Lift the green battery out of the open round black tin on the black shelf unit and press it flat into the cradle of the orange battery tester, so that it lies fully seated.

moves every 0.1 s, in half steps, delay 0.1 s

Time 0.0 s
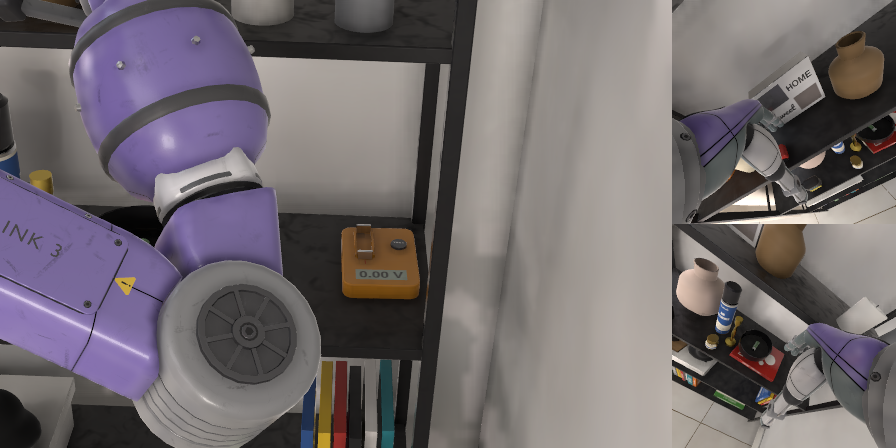C532 R460603447500600500502500600096t515488623i521606624m504606625r487607622e485595366 L386574472500600500498500400096t515512623i521394624m504394625r487393622e310531449

hold
R500506500 L500496500
R500516500497500500500e496520504 Le501506504
R500526500e495534511 Le503514511
R500532500e495546511 Le505522515
R500530500e495546509 Le505522513
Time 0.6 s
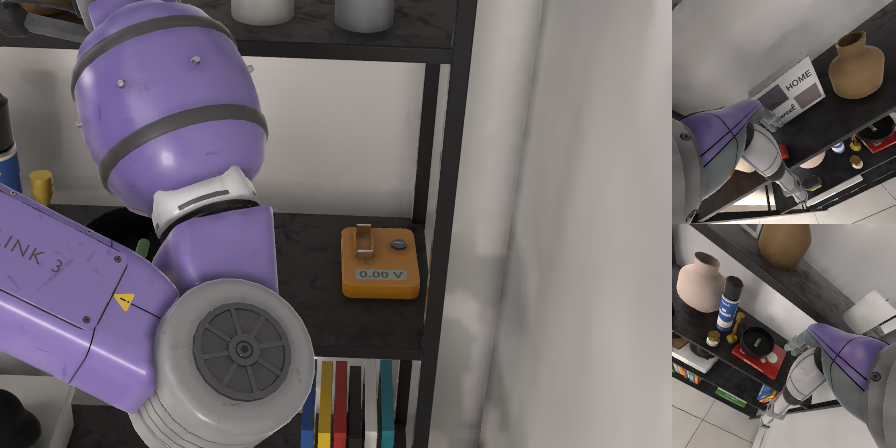C532 R460607447500600498502502600096t515488623i521606624m504606625r487607622e484599367 L386574472500600499498499400096t515512623i521394624m504394625r487393622e310532450

R500526500e495542509 L500496497e504520510
R500522500e496536507 Le504520510
R500514500503500500500e497528506 L500502500e503516506
Re499514504
R500500500
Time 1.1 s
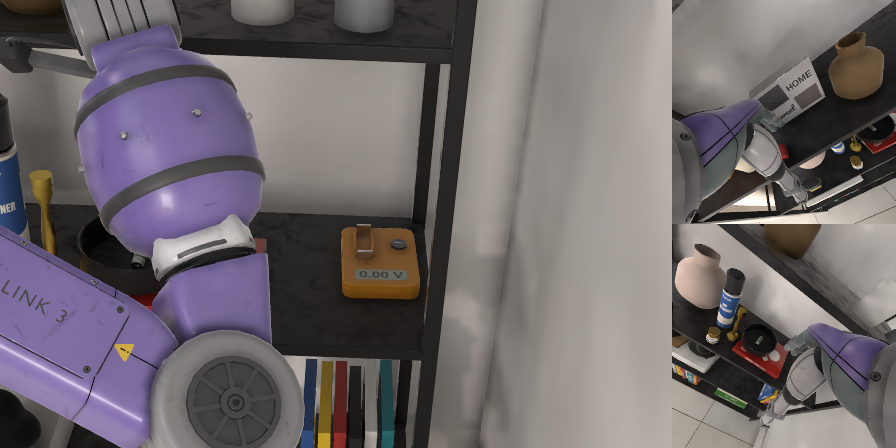C532 R460613447500600500502500600096t515488623i521606624m504606625r487607622e483609369 L386574472500600500498500400096t515512623i521394624m504394625r487393622e311538453

hold
R500502500
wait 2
Rr500499500
Ri501500500m501500500r500482501
Ri502500500r501452490
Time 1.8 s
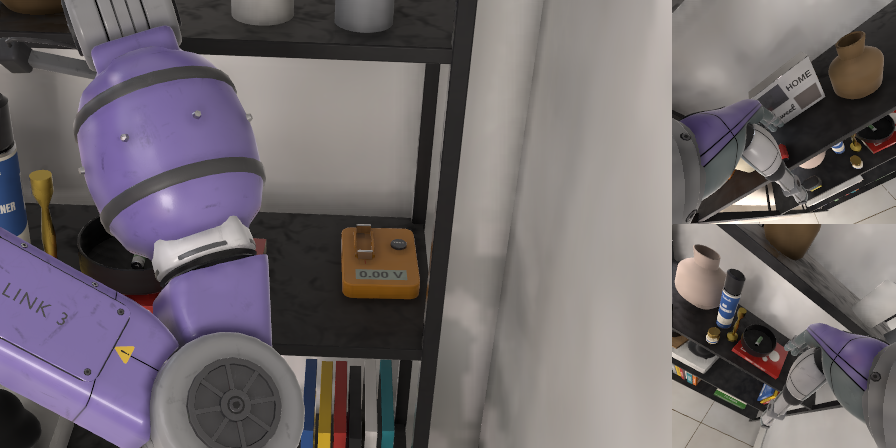C532 R460613447500600500502500600096t515488623i521606624m504606625r487606622e483610369 L386574472500600500498500400096t515512623i521394624m504394625r487393622e311538453

Rm502500500r502438461
Ri502500500r502456449
Rr502482461
Rr501498480
hold
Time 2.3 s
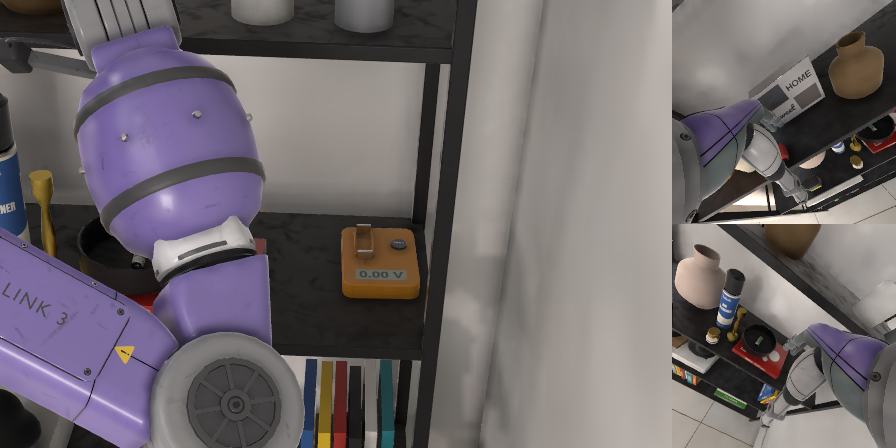C532 R460613447500600500502500600096t515488623i524605624m506606625r490541574e483610369 L386574472500600500498500400096t515512623i521394624m504394625r487393622e311538453

R499502501500502500500t500502501i500495501m500498500r500500495
R495518517501512501500t500507501i500489501m500492500r500500498
R491538536503526506500t500511501i500486501m500488500
R487558551506542508500t500513501i500488500m500488500
R484572563509552508500t500512500i500489500m500488500
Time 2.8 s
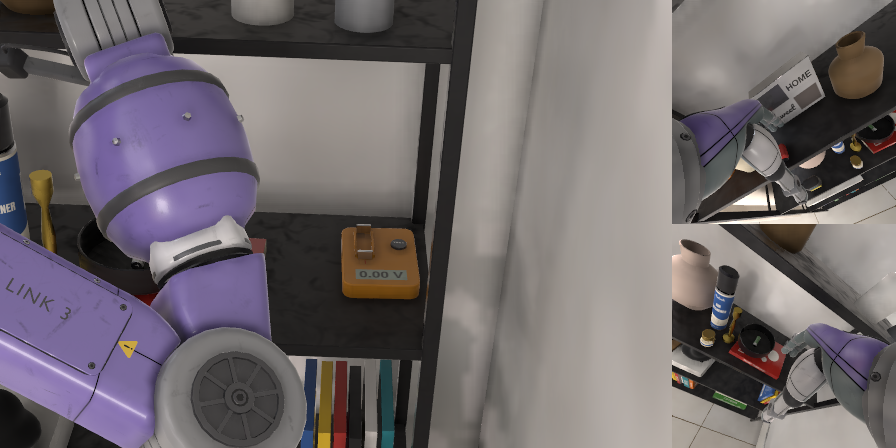C532 R459617451498600501511500599087t515495624i524594626m506599625r490540566e483610370 L386574472500600500498500400096t515512623i521394624m504394625r487393622e311538453

R482580568511554508500t500512500i500489500m500488500e494516541
R483580570511554508500t500512500i500489500m500488500e481534554
R483578572513556507500t500512500i500489500m500488500e465554566
R483574575510556504500t500511500i500495500m500489500e445568575
R480570578507556504500t500508500i500495500m500495500e428572586
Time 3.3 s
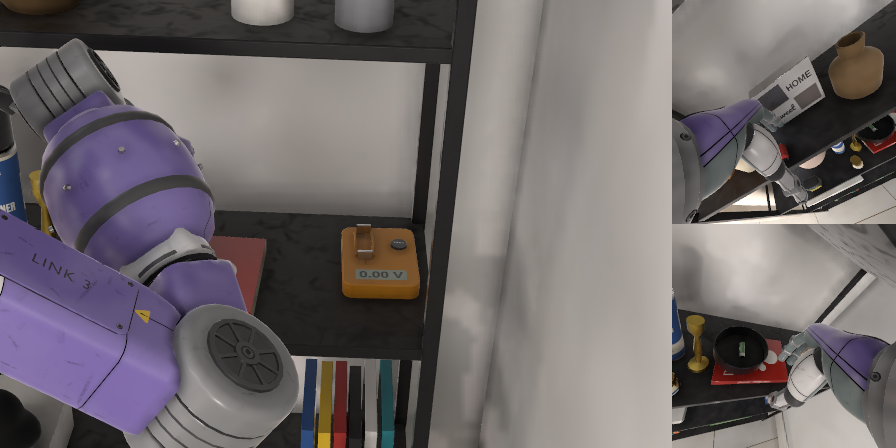C532 R455637469494599511557495582050t515513625i524577626m506580625r490540566e480616382 L386574472500600500498500400096t515512623i521394624m504394625r487393622e311538453

R479564585504556504500t500502500i500498500m500496500
R479552585500552503500m500499500
R479538582496546504500t500506499i499495499m500495499r500500499
R482524571494536506500t500501500i500499500m500499500r499500500
R486514555494526506500t500501500i500501500r500500501
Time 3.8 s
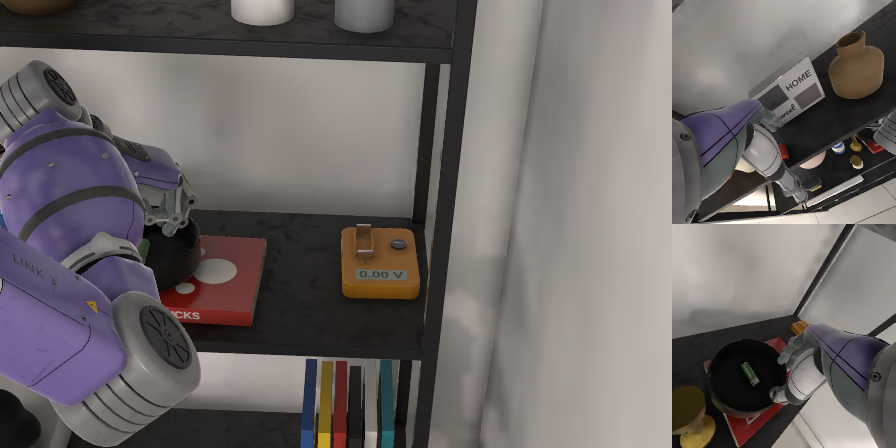C532 R450652490496599514589497546037t515520624i524572625m506572625r490540566e459630407 L386574472500600500498500400096t515512623i521394624m504394625r487393622e311538453

R491504530497514503500r500500501
Ri500501500
R499500501
hold
R501502501
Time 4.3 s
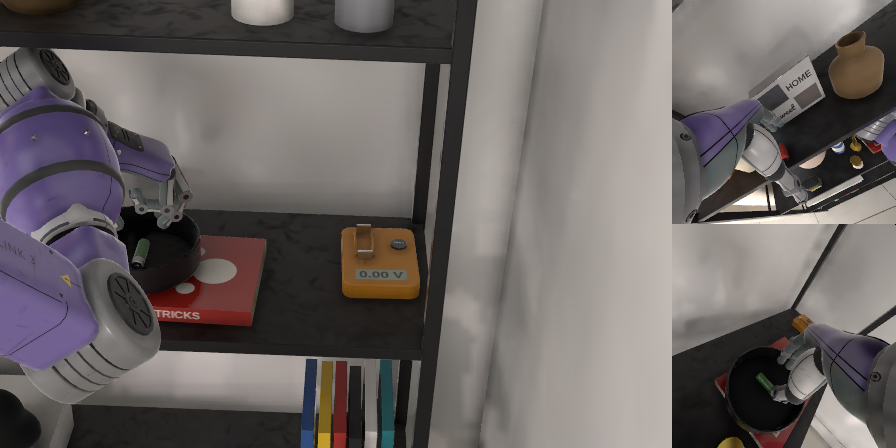C532 R448654498496599512594500535036t515521624i524572625m506572625r490540566e452630416 L386574472500600500498500400096t515512623i521394624m504394625r487393622e311538453

R503512506496502501500
R506526508493504504500
R503534508493504504500
R501536504
R500532503
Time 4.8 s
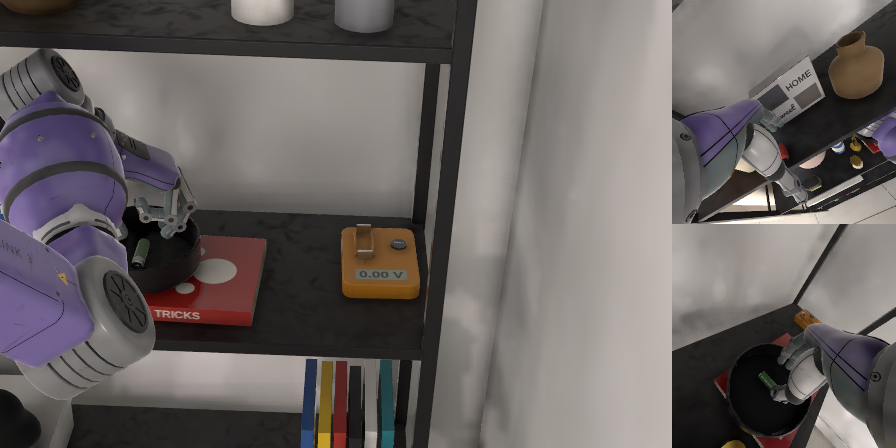C532 R449658499494599508594503533036t515521624i524572625m506572625r490540566e450630417 L386574472500600500498500400096t515512623i521394624m504394625r487393622e311538453

R500528500
R500522500500500500500
R500518500
R500510500
hold
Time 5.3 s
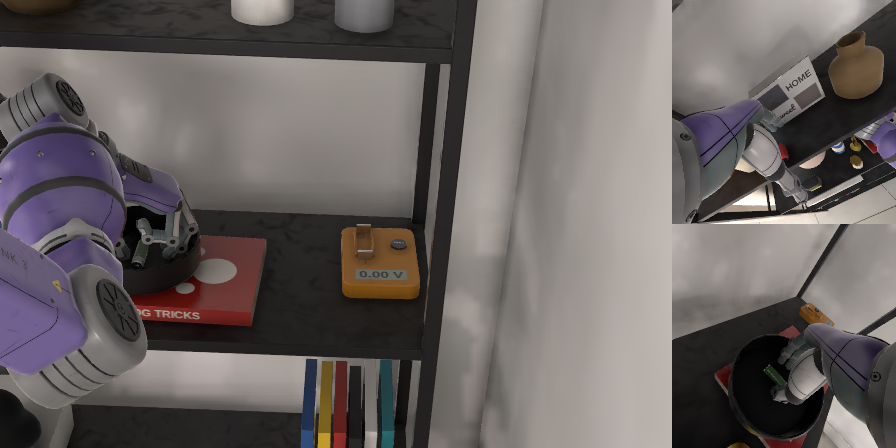C532 R449665499493600507594504533036t515521624i524572625m506572625r490540566e449632416 L386574472500600500498500400096t515512623i521394624m504394625r487393622e311538453

hold
R500504500t500502500i500497500m500498500
R500506500t500505500i500495500m500495500
Ri500495500
R499506499t500505500i500495500
Rt500504500i500495500m500496501
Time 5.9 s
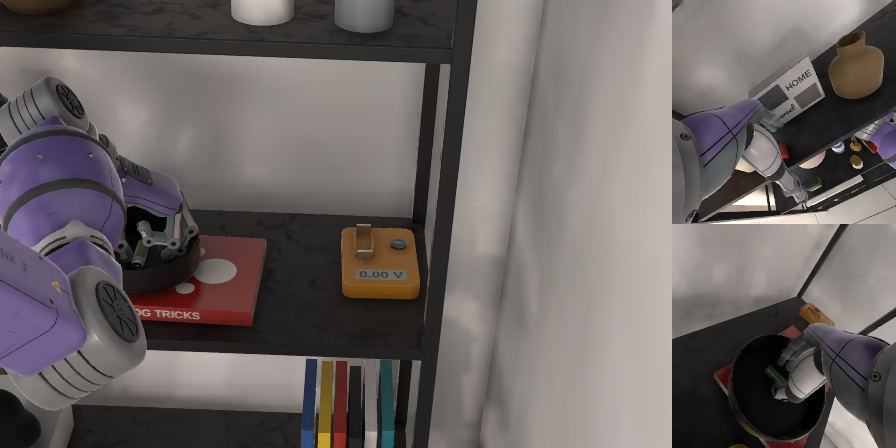C532 R449666499494600508595503533028t515525624i524568625m506568625r490540566e449632416 L386574472500600500498500400096t515512623i521394624m504394625r487393622e311538453

Rt500504500i500495500
Rt500504500i500495500m500496501
Rt500504500i500494500m500496501
Rt500504500i500494500m500496501
Rt499500500i500498500m500496501
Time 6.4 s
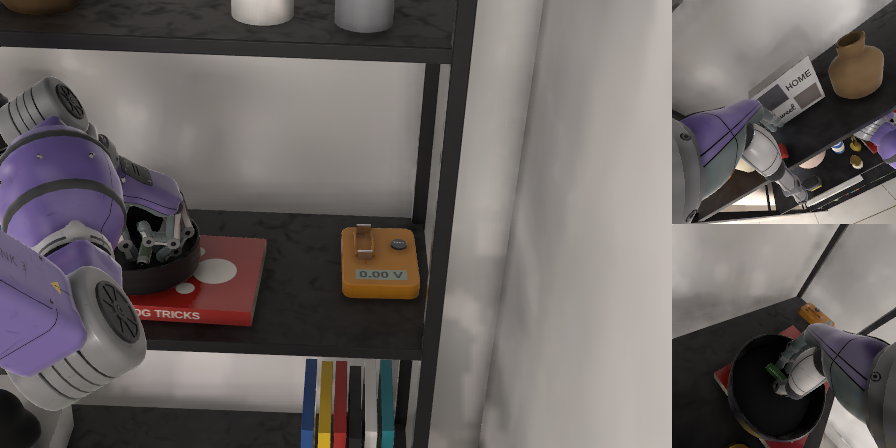C532 R449666499494600508595503533016t515531625i524561626m506563625r490540566e449632416 L386574472500600500498500400096t515512623i521394624m504394625r487393622e311538453

Ri500500499m500496500
R499504499m500495500
R499494499
R500482500m500496501e509492505
R501466501t501506499i499498500m500499500r500500499
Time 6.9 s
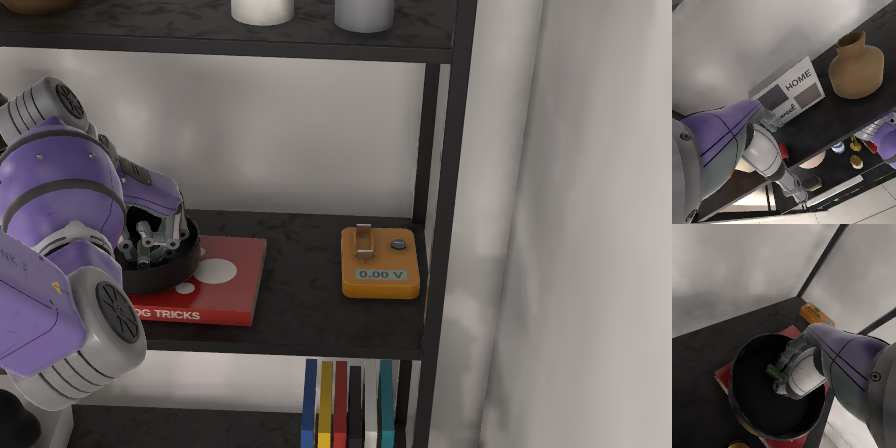C532 R449666499494600507594504533013t515530625i524560625m506556625r490540566e449632416 L386574472500600500498500400096t515512623i521394624m504394625r487393622e311538453

R500458500t502514496i499494498m500496497r500500497
R500460500t502521493i498490497m500493495
R500464500t500501501i500498501m500496501r500500501
R500478500t499496503i501500502m500500503
Rt499496503i501499501m500500502
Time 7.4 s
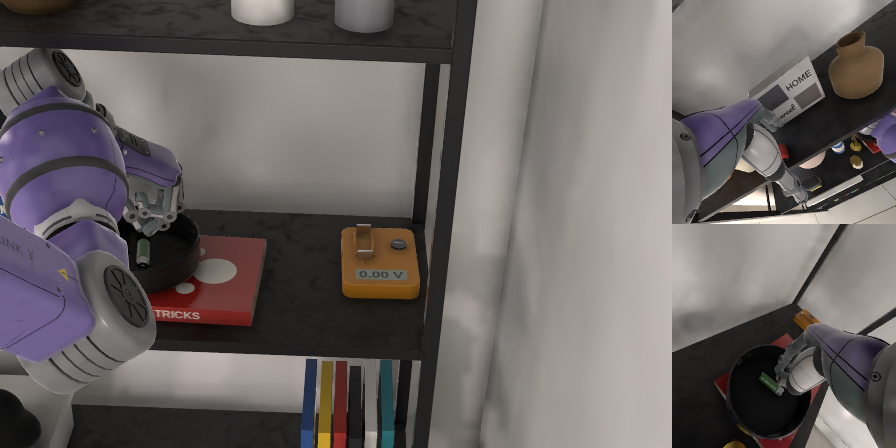C532 R449656499494599508595504532000t516543622i523554624m506551623r490540564e451630418 L386574472500600500498500400096t515512623i521394624m504394625r487393622e311538453

Rt499502501i500495500
Rt500504500i500496500
R499502501t500502499i500500499m500499499
R499508501t500497500i500505500m500503500
R497516500t500490500i501511501m500511500
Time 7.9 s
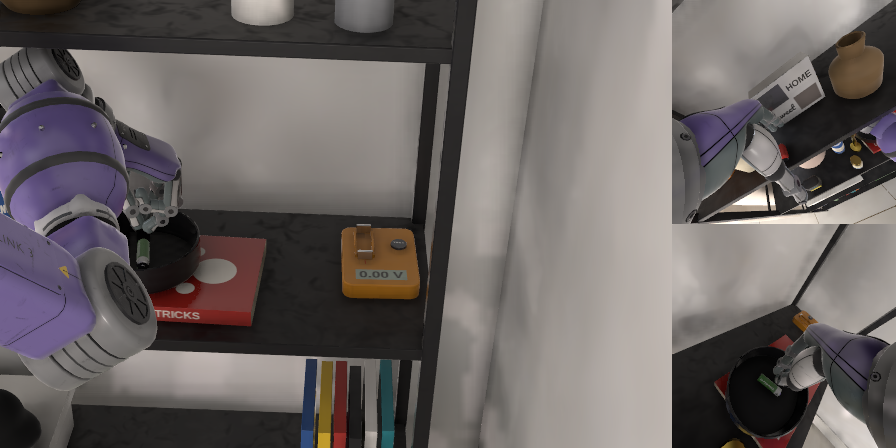C532 R449655499494600508595504532000t515541625i524551625m506551625r490540566e451629419 L386574472500600500498500400096t515512623i521394624m504394625r487393622e311538453

R497524500499502499500t500486500i500515500m500516500
R496526501m500514500
R496526501t500493500
R497524500501500499500
R500520500
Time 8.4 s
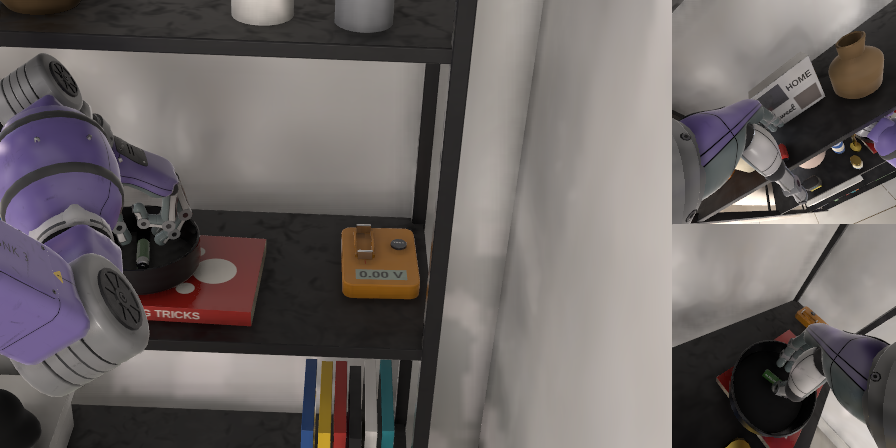C532 R448661499494600507595503532025t515527624i524567625m506568625r490540566e449631418 L386574472500600500498500400096t515512623i521394624m504394625r487393622e311538453

R500518500
R500516500
R500514500
R500512500
R500508500
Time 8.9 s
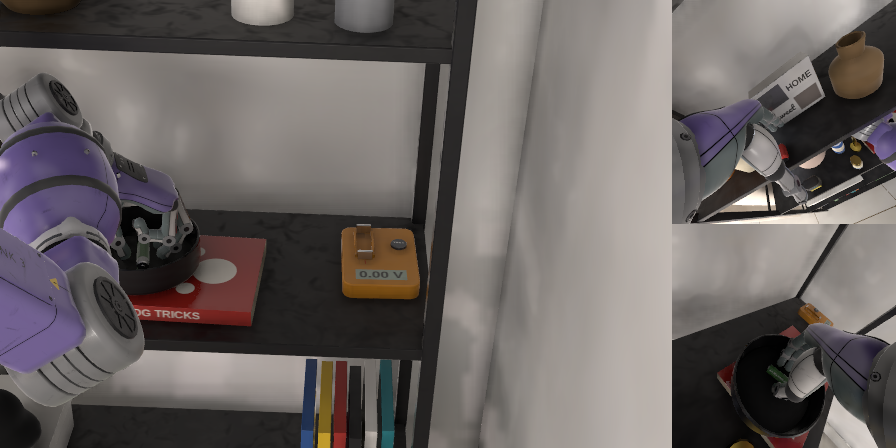C532 R448665500495600508595503532027t515525624i524568625m506568625r490540566e448632417 L386574472500600500498500400096t515512623i521394624m504394625r487393622e311538453

R499506499
Rm500500501
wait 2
Rt500506500i500496501m500496501
hold
Ri500495500
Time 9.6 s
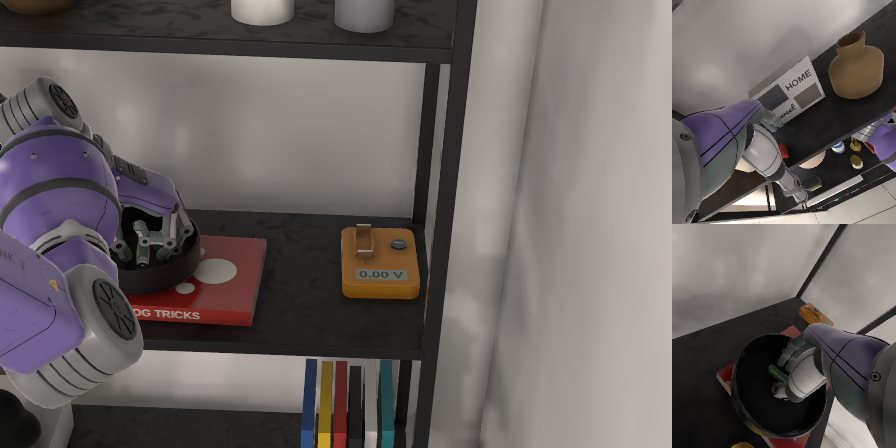C532 R448666500495600508595502532026t515526625i524567625m506567625r490540566e448632417 L386574472500600500498500400096t515512623i521394624m504394625r487393622e311538453

Rt500505500i500493500m500496501
Rt500504500i500493500m500496501
Rt500505500i500494500m500496501
Rt500500499i500499499m500495500
Rm500495500
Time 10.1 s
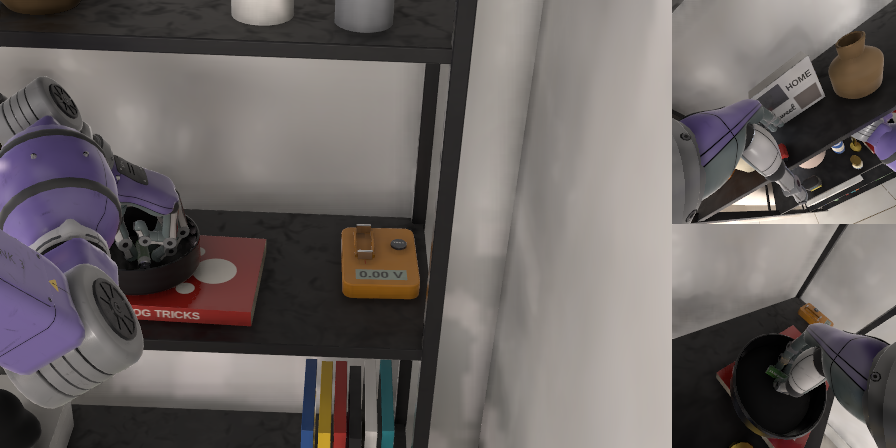C532 R448666500495600508595502531012t515533625i524559626m506561625r490540566e448632417 L386574472500600500498500400096t515512623i521394624m504394625r487393622e311538453

Rm500495500
Rt500507499i499495499m499500500r500500499
Rt501517496i499492498m499498499r500500497
Rt502524493i498489497m499495497
Rt502523492i498488496m500493497r500500497
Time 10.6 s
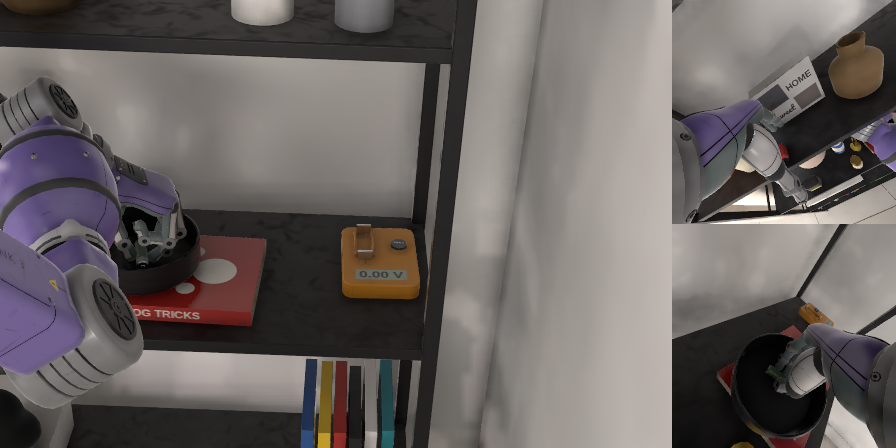C532 R448666500495600508595502532009t515533624i524558625m506557625r490540565e448632417 L386574472500600500498500400096t515512623i521394624m504394625r487393622e311538453

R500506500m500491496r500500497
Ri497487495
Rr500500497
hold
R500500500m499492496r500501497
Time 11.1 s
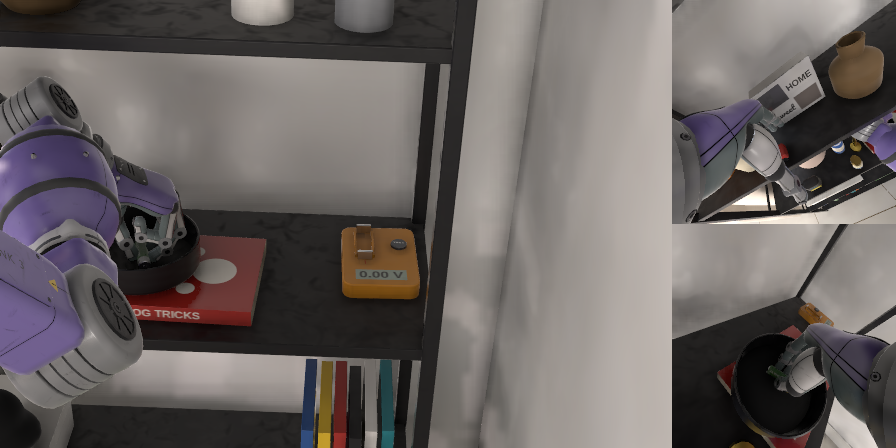C532 R448666500495600508595502531008t515535624i524558626m506557625r490540560e448632417 L386574472500600500498500400096t515512623i521394624m504394625r487393622e311538453

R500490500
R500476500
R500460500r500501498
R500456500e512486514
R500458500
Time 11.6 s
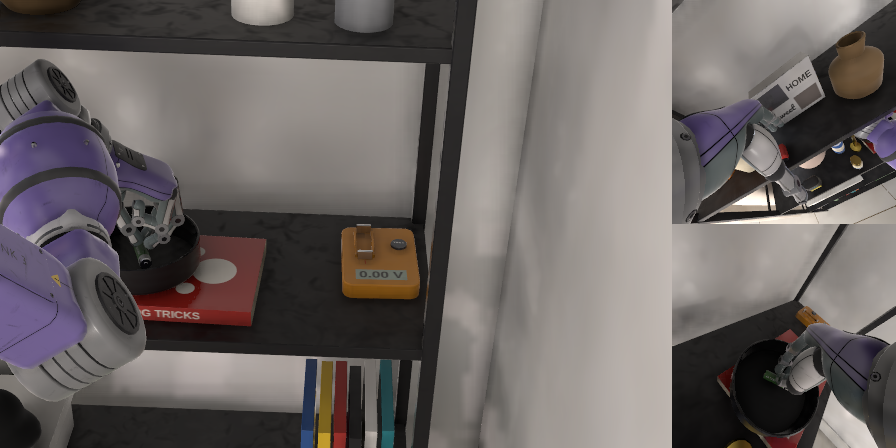C532 R448660500495600508595503532000t515545621i522552624m505553622r490542557e449631418 L386574472500600500498500400096t515512623i521394624m504394625r487393622e311538453

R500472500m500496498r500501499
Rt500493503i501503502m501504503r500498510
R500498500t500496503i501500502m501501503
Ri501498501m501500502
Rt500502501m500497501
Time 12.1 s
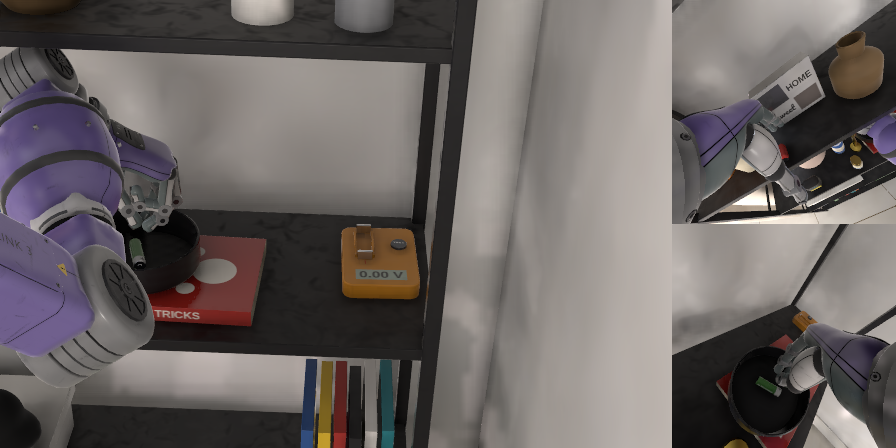C532 R448655500495600508595503532000t515541624i523554626m506554625r490540565e450629420 L386574472500600500498500400096t515512623i521394624m504394625r487393622e311538453

R500500500500492500500t500492500i500508500m500507500
R499500501499476499500t500486500i501518501m500513500
R499502501499466499500t500483500i500516500m500516500
R499506499500462497500i500511499
R496510499499464496500
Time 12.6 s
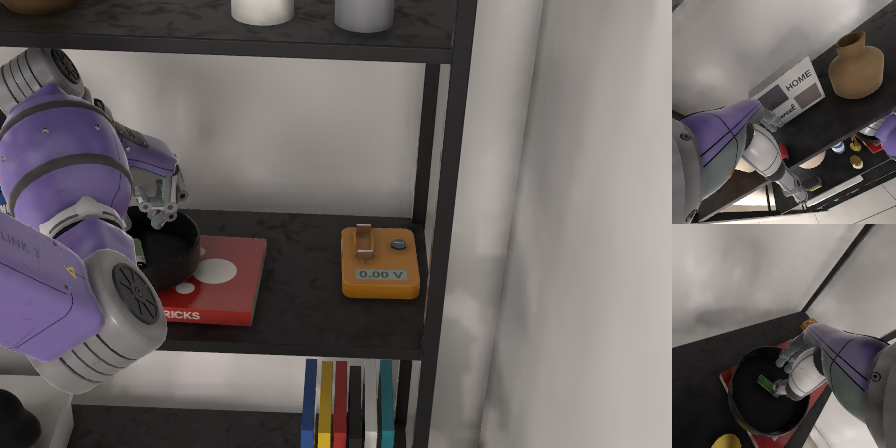C532 R448655500494600506588502548025t515527624i524567626m506567625r490540566e453629417 L386574472500600500498500400096t515512623i521394624m504394625r487393622e311538453

R494516500500466494500i500502500
R494524500500474494500
R493528499500484494500
R496528499500492494500
R497526500
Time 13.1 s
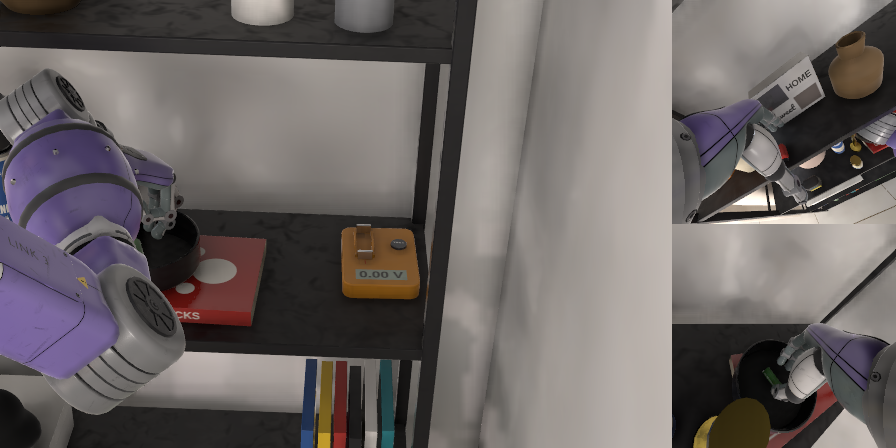C532 R446661499499600504574498568031t515523624i524570625m506570625r490540566e457629412 L386574472500600500498500400096t515512623i521394624m504394625r487393622e311538453

R499522501
R500520500
R500516500
R500512500
R500508500
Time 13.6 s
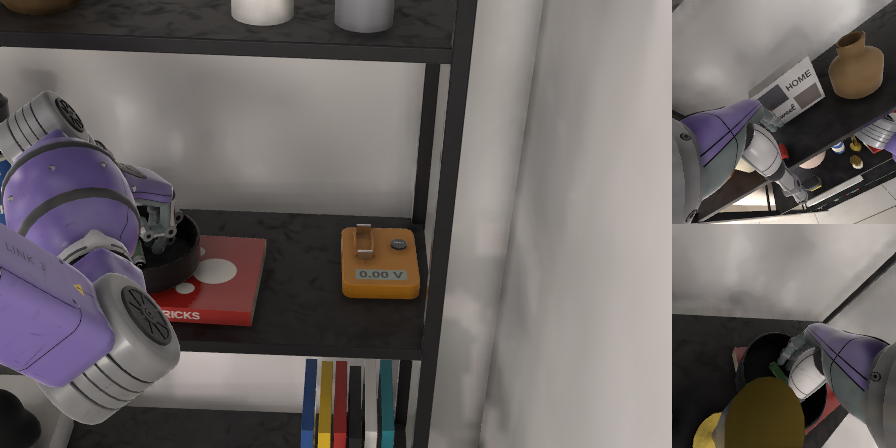C532 R446666500500600505573497568032t514523624i524570625m506570625r490540566e456631411 L386574472500600500498500400096t515512623i521394624m504394625r487393622e311538453

hold
Rt501500500
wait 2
R500504500496500501500t501505500i500495500m500495500
R500504500492500503500
Rt500504500i500494500m500495500
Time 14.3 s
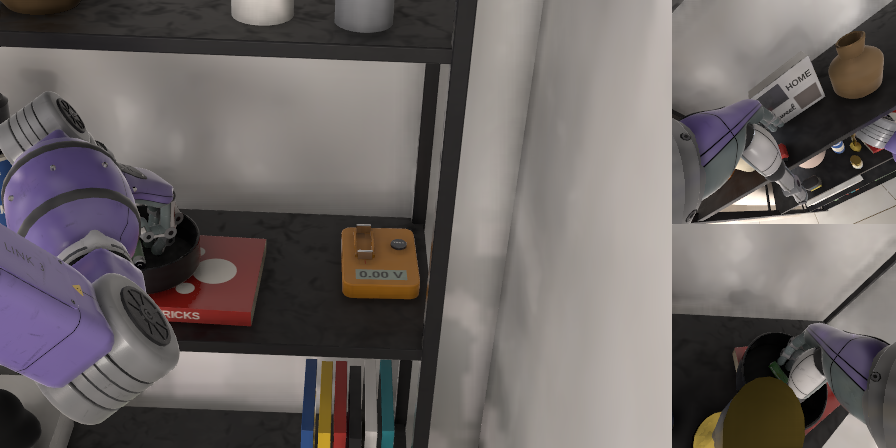C532 R446666499499600503573499568030t515524624i524569626m506569625r490540566e456630411 L386574472500600500498500400096t515512623i521394624m504394625r487393622e311538453

Rt500504500i500494500m500495500
Rt500504500i500494500m500495500
Ri500494500m500495500
Rt500504500i500493499m500495500
Rt500504500i500493499m500495500
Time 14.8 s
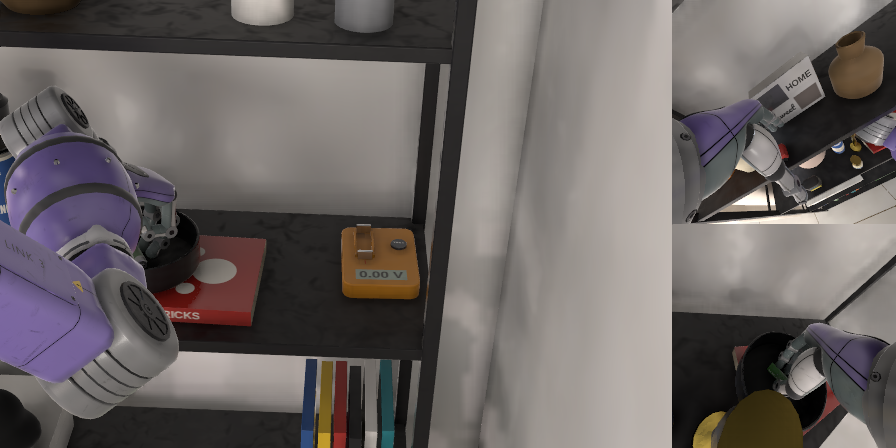C532 R446666500498600501573501568015t515531624i524562626m506560625r490540566e456630412 L386574472500600500498500400096t515512623i521394624m504394625r487393622e311538453

Rt500504500i499493500m500495500
Rt500502499i499499499m500499499
Rt500507498i499498499m500498499r500500499
R499504499t501512496i499496497m499497497r500500497
Rt501512496i499495498m499496498
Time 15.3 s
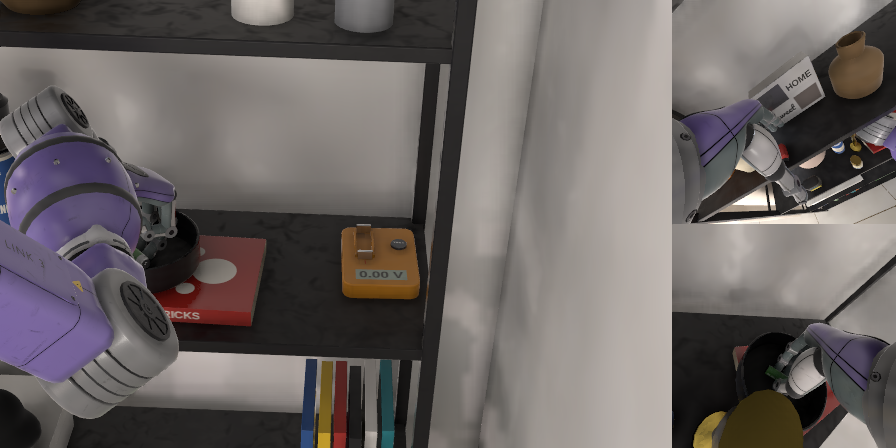C532 R446666500498600501573501568011t515532624i524558626m507557625r490540566e456630412 L386574472500600500498500400096t515512623i521394624m504394625r487393622e311538453

Rt501512497i499494498m499495498r500500497
Rm500494498r500500497
hold
R500502500i498493498r500500497
R500496500
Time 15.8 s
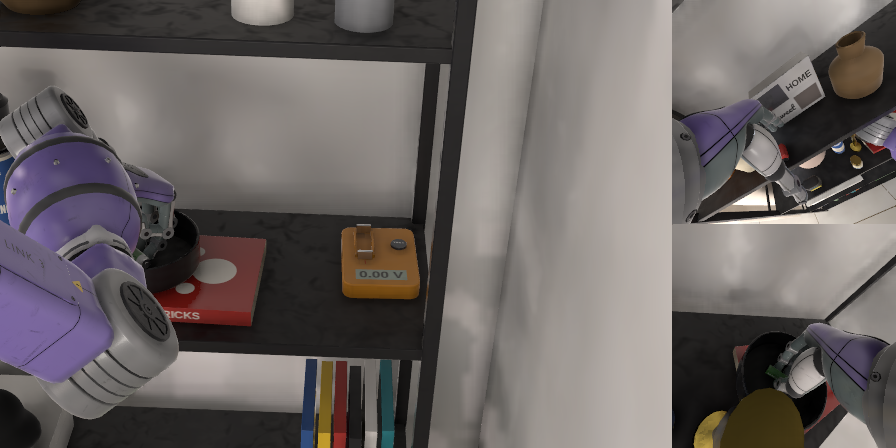C532 R446666499498600501573501568009t515533624i524558625m506557625r490540561e456630412 L386574472500600500498500400096t515512623i521394624m504394625r487393622e311538453

R500490500r500501497e506492506
R500484500
R500478500
R500472500i499494498r500501498
R501464501
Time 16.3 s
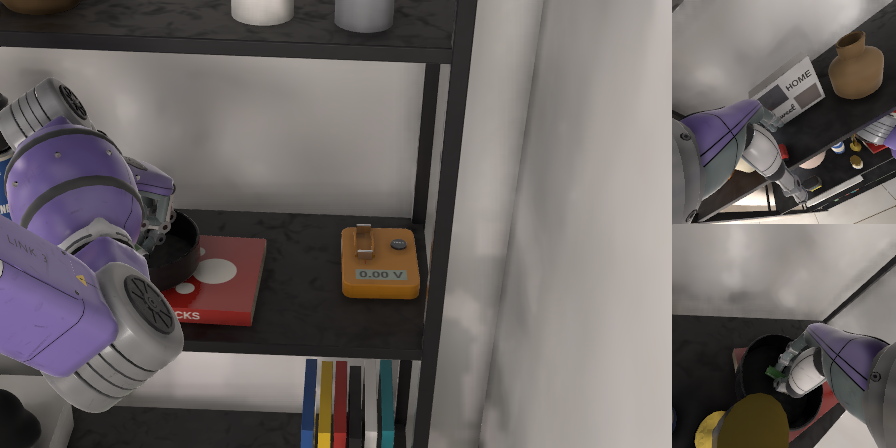C532 R446663499498600501573501568009t515533624i523557625m506557625r490541558e457629413 L386574472500600500498500400096t515512623i521394624m504394625r487393622e311538453

R501464501
R500468500
R500482500
R500494500
hold
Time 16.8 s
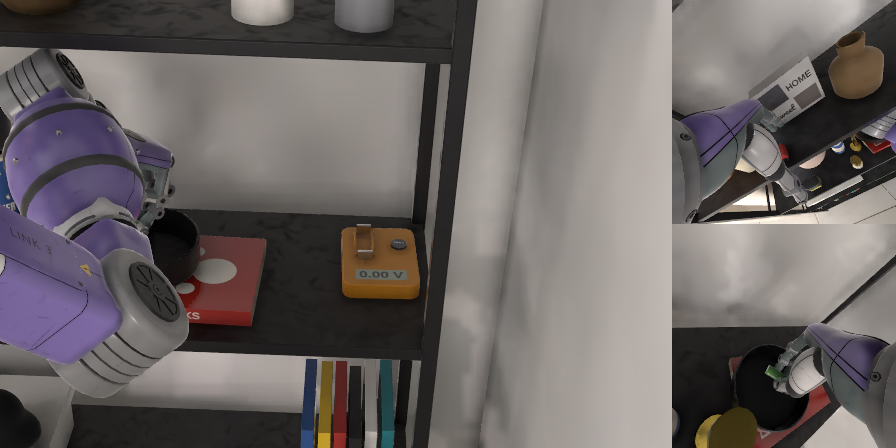C532 R446655500498600501573501568009t515533624i523557625m506557625r490542556e458627415 L386574472500600500498500400096t515512623i521394624m504394625r487393622e311538453

hold
R523502505501508499500
R550502509503516500500
R574502513506522500500
R589504517506526500500
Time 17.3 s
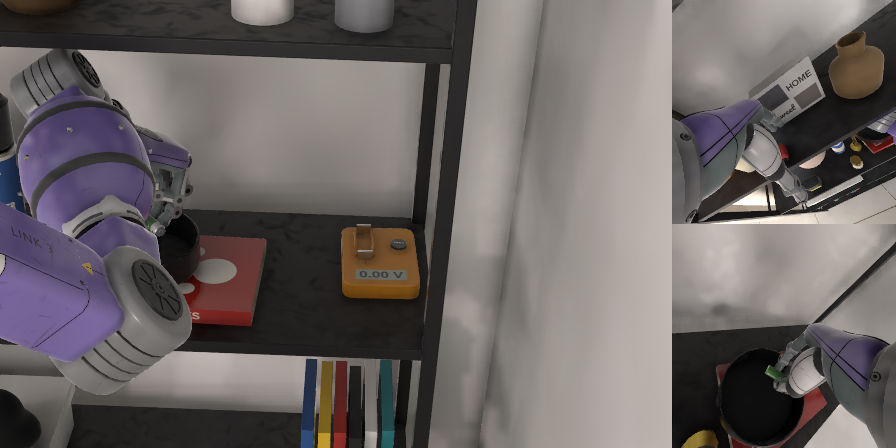C532 R453655501498600503578500562009t515533624i523557625m506557625r490542556e458627415 L386574472500600500498500400096t515512623i521394624m504394625r487393622e311538453

R597506518507530498500e516484504
R595506516508530497500e516484507
R596506515507530496500
R595510514507530496500
R596508515508530494500
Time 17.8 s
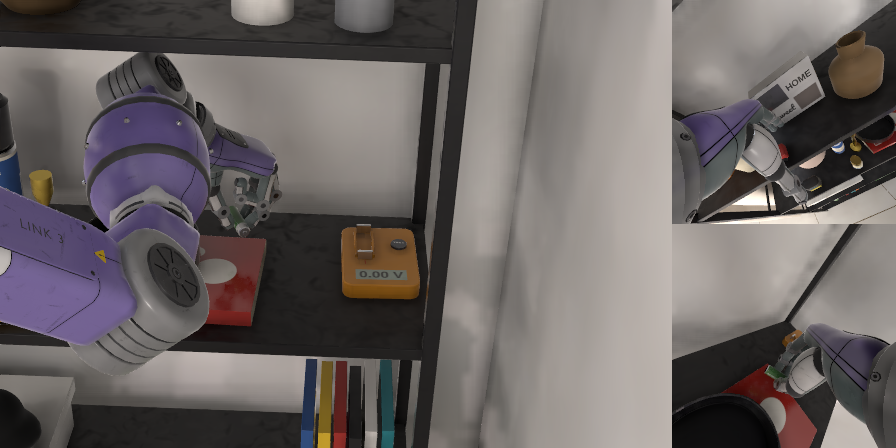C532 R478657505501600508592496539009t515533624i523557625m506557625r490542556e462623416 L386574472500600500498500400096t515512623i521394624m504394625r487393622e311538453

R595510514507530496500
R591510512507530496500
R585510512507528496500
R572508511506524494500
R561506512504518496500
